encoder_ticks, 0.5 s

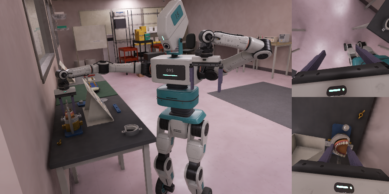R joints 102 55 -104 44 -82 92 -66, 532 -564 993, 0 0 -100, 81 -59 0, 55. L joints 152 61 -116 118 129 -104 55, 312 277 1173, 0 0 -100, 0 -100 0, 128. Torso joints 382. Base. Camera 1350 580 1498, -80 -51 -32, -52 85 -7
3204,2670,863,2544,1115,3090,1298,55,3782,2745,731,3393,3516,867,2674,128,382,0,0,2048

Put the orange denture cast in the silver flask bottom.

3195,2674,863,2552,1115,3080,1301,50,3782,2745,731,3393,3516,867,2675,128,382,0,0,2048
